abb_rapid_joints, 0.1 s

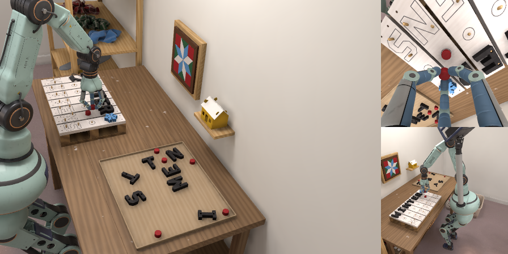R joints -29 8 127 -8 37 18, 302 171 136, 0 -1 -100, 96 29 0, 18, tips 0 -17 146, 15 8 146, -16 9 146. Torso joints 246. Base. Camera -41 -1250 1077, 42 70 -58, 88 -46 9
MoveAbsJ [-28.9,7.5,127.3,-8.0,37.5,18.0], vmax, fine, tool0;
g_MoveTo 18.4;
Set_thumb [0.0,-16.9,146.4];
Set_index [14.7,8.1,145.9];
Set_middle [-15.5,9.0,146.2];
Set_torso [246.2];
Set_base [0.0,0.0,0.0];

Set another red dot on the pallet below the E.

MoveAbsJ [-36.7,11.2,124.0,-8.7,37.7,26.2], vmax, fine, tool0;
g_MoveTo 3.8;
Set_thumb [0.0,-9.5,142.8];
Set_index [4.6,1.9,140.7];
Set_middle [-5.5,2.8,141.1];
